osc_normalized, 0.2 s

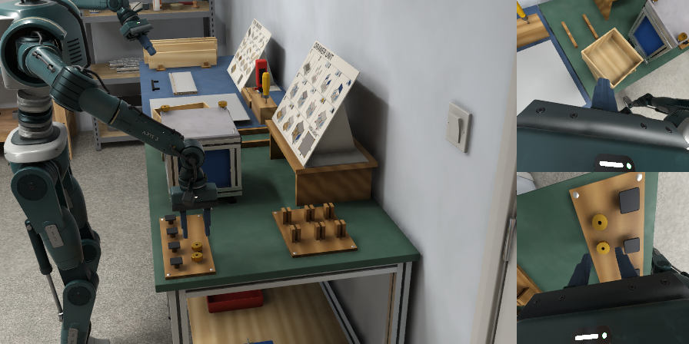R 412 -543 883, 0 -1 -100, -100 -1 0, 44. L 356 322 1147, 49 -42 -76, -65 -76 1, 0. Base. Camera 318 -1897 1641, 17 90 -41, 98 -19 -2

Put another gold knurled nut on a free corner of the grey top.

[-0.001, 0.001, -0.111, 0.000, 0.000, -0.007, 0.21, 0.000, 0.000, 0.000, 0.000, 0.000, 0.000, 0.99, 0.000, 0.000, 0.000]
